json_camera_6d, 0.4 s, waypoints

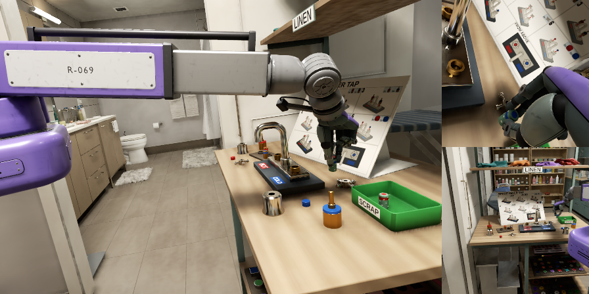R 268 29 643, 13 97 23, 62 -26 75, 11, tips 15 36 121, 23 62 123, 6 62 122, -9 29 70, -17 30 61. Base. Camera 304, -13 -97 -22
{"arm": {"position": [0.268, 0.029, 0.643], "rotation": [-0.778, -0.043, 0.627, 0.615, -0.256, 0.746], "gripper": 0.011, "thumb": [0.015, 0.036, 0.121], "index": [0.023, 0.062, 0.123], "middle": [0.006, 0.062, 0.122], "ring": [-0.009, 0.029, 0.070], "little": [-0.017, 0.030, 0.061]}, "base": [0.000, 0.000, 0.000]}

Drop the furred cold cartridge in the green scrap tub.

{"arm": {"position": [0.326, 0.047, 0.551], "rotation": [-0.778, -0.037, 0.627, 0.615, -0.253, 0.747], "gripper": 0.000, "thumb": [0.016, 0.046, 0.118], "index": [0.023, 0.056, 0.122], "middle": [0.006, 0.055, 0.121], "ring": [-0.009, 0.029, 0.064], "little": [-0.016, 0.030, 0.059]}, "base": [0.000, 0.000, 0.000]}
